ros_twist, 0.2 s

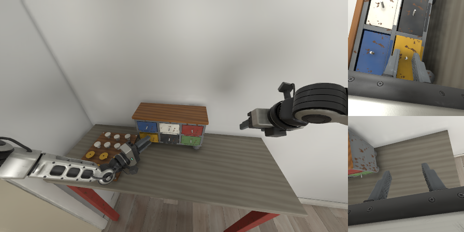R 472 -216 236, 56 2 -83, 5 -100 0, 62. L 477 198 79, 85 -52 2, 3 1 -100, 26. Base. Camera 125 14 527, 78 12 -62, 16 -99 0

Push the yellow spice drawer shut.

right_twist: {linear: {x: 0.000, y: 0.000, z: 0.000}, angular: {x: 0.00, y: 0.00, z: 0.00}}
right_gripper: {position: 0.062}
left_twist: {linear: {x: 0.039, y: 0.000, z: -0.001}, angular: {x: 0.00, y: 0.00, z: 0.00}}
left_gripper: {position: 0.026}
cmd_vel: {linear: {x: 0.000, y: 0.000}, angular: {z: 0.00}}
